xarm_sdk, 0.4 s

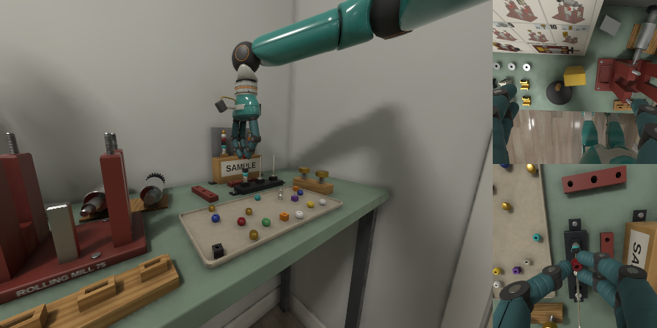R 542 -304 892, 0 1 -100, 100 1 0, 4, tips 0 -11 145, 12 10 146, -12 9 147. L 509 225 1079, 0 0 -100, 0 -100 0, 126, tips 0 75 145, 12 -74 147, -12 -74 147. Base. Head -34 10. Camera 170 -52 944, 81 -55 -18, -56 -83 0
right.set_servo_cartesian([541.9, -304.4, 892.4, 179.9, -0.3, 90.7])
right.set_gripper_position(27)
right.move_thumb(0.0, -11.3, 145.1)
right.move_index(11.5, 10.3, 146.3)
right.move_middle(-11.5, 9.4, 146.6)
left.set_servo_cartesian([509.1, 225.3, 1079.3, 180.0, 0.0, 0.0])
left.set_gripper_position(850)
left.move_thumb(0.0, 75.1, 145.4)
left.move_index(11.5, -74.0, 146.6)
left.move_middle(-11.5, -74.0, 146.6)
base.move(0.0, 0.0, 0.0)
head.move(-34.3, 10.5)

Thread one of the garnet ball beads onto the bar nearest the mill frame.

right.set_servo_cartesian([542.1, -304.4, 866.6, 180.0, -0.3, 90.8])
right.set_gripper_position(0)
right.move_thumb(0.0, -7.5, 143.7)
right.move_index(11.5, 7.5, 145.4)
right.move_middle(-11.5, 6.4, 145.6)
left.set_servo_cartesian([509.2, 225.3, 1079.2, 180.0, 0.0, 0.0])
